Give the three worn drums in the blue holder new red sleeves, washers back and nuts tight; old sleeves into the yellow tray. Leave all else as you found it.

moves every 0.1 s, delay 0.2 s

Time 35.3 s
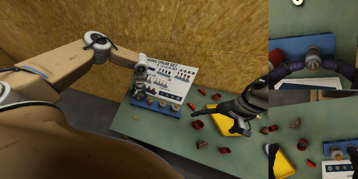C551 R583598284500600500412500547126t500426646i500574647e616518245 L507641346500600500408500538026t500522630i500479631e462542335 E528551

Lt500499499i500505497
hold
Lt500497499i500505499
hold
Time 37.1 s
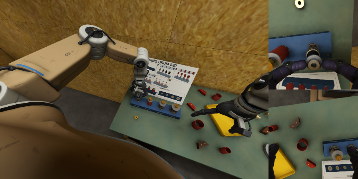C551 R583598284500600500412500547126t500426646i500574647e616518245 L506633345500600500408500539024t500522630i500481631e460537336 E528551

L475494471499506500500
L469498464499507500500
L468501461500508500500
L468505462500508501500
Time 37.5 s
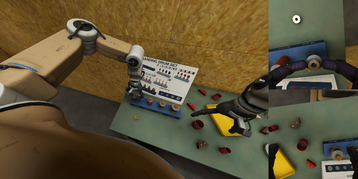C551 R583598284500600500412500547126t500426646i500574647e616518245 L498628336500600500411500546024t500522630i500481631e452534338 E528551

L473514467499508501500t500494498i500510495
L481525477499508501500e497517500
L488536486499508501500e501524499
L495544493499507500500e503531497
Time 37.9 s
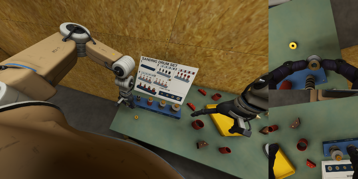C551 R583598284500600500412500547126t500426646i500574647e616518245 L487633322500600500418500557023t500522630i500482631e444537340 E528551

L498545497500507500500e504531496
L499541499500507499500e505529494
L499532499500504499500e504521495
L500523499501502499500e503515496
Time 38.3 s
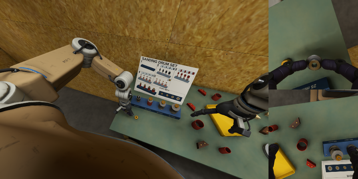C551 R583598284500600500412500547126t500426646i500574647e616518245 L484653319499600499424500565023t500522631i500482631e446549338 E528551

L500515499
L500510499
L500505499
L499502499
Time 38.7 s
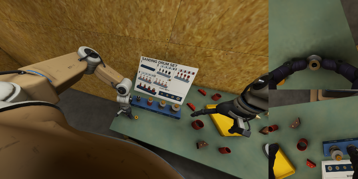C551 R583598284500600500412500547126t500426646i500574647e616518245 L484663319499600500426500568023t500522631i500482631e447556336 E528551

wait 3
Lt500497499i500505498
Lt500501500i500501500
Lt500502500i500498500
Lt500505500i500495500
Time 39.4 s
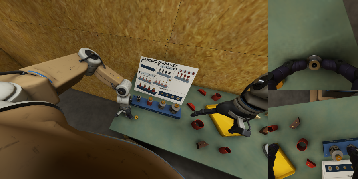C551 R583598284500600500412500547126t500426646i500574647e616518245 L484664319500600500426500568023t500522631i500482631e447558336 E528551

Lt500506500i500491500
Lt500504500
hold
hold
Lt500499500
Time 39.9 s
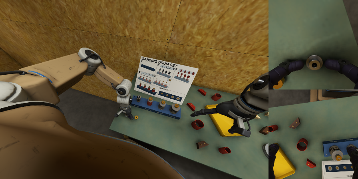C551 R583598284500600500412500547126t500426646i500574647e616518245 L484664319500600500426500568036t500528631i500475631e447558336 E528551

hold
L500493499t500501500i500498500
L500482499
L500470499
L499459499
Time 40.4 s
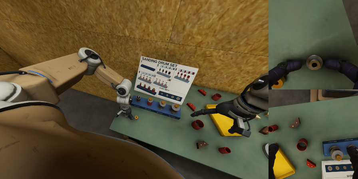C551 R583598284500600500412500547126t500426646i500574647e616518245 L484663319500600500426500568038t500528631i500473631e447557336 E528551

L500452499
L501450501
L505455506e501465503
L512463514e505471501
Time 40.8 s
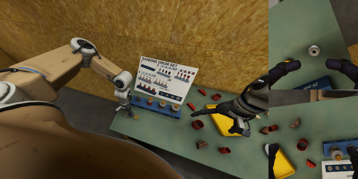C551 R583598284500600500412500547126t500426646i500574647e616518245 L484647319501600500426500568041t500529631i500471631e444547339 E528551

L520475522e511481499
L527486530
L531494535
L531497535
